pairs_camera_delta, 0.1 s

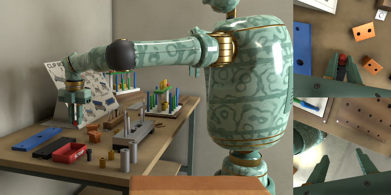R 258 -125 1632, 0 98 20, -30 -19 93, 60. L -263 87 1114, -2 98 22, 95 9 -30, 18. Base. Camera 1198, 1 -98 -20

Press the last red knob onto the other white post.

R: position x=+0 y=+0 z=+0 | L: position x=+30 y=-29 z=+24 rotation rx=-0.2 ry=+0.1 rz=-0.3 grip=-18 | base forward=+0 left=+0 turn_left=+0.0
